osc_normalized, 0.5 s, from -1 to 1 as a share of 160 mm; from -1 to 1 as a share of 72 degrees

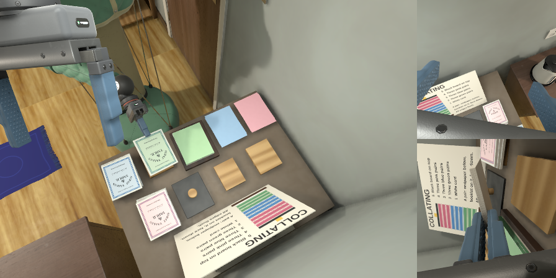R 495 -110 918, 94 -18 -30, -33 -21 -92, 5. L 760 -241 1590, 62 -38 -69, -67 -71 -21, 110. Base. Camera 946 -195 1859, -28 25 -93, 64 77 2

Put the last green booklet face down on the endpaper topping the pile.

[0.093, 0.305, 0.228, -0.653, 0.122, 0.182, 0.99, 0.002, -0.002, -0.001, 0.000, 0.000, 0.000, -1.00, 0.000, 0.000, 0.000]
